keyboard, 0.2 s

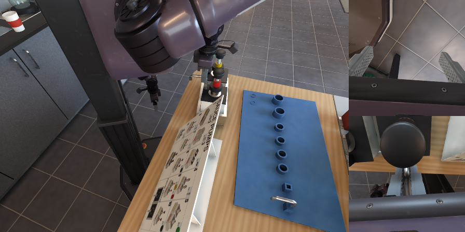R 103 488 577, 1 100 0, -23 1 -97, 11. L -159 935 854, 0 100 0, -19 0 98, 110. Base. Camera 1478, -2 78 62, 100 3 0

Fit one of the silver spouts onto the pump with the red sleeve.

R> f5 s1 q1 x2
